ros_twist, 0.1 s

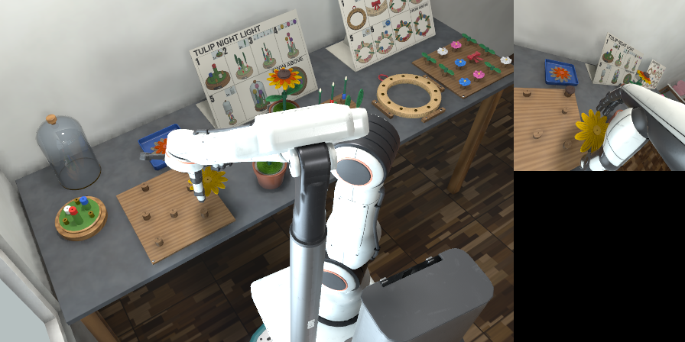R 468 182 154, 0 1 -100, 82 -57 0, 104, tips 21 3 177, 34 127 178, 9 127 178, -14 58 81, -31 59 73. Base. Camera -375 340 1153, 61 -22 -76, -40 -92 -5

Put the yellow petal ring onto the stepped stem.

twist: {linear: {x: 0.015, y: -0.098, z: 0.195}, angular: {x: 0.00, y: 0.00, z: 0.00}}
gripper: {position: 0.089}
thumb: {thumb_x: 0.000, thumb_y: 0.000, thumb_z: 0.000}
index: {index_x: 0.000, index_y: 0.000, index_z: 0.000}
middle: {middle_x: 0.000, middle_y: 0.000, middle_z: 0.000}
ring: {ring_x: 0.004, ring_y: 0.013, ring_z: 0.000}
little: {little_x: 0.000, little_y: 0.000, little_z: 0.000}
cmd_vel: {linear: {x: 0.000, y: 0.000}, angular: {z: 0.00}}
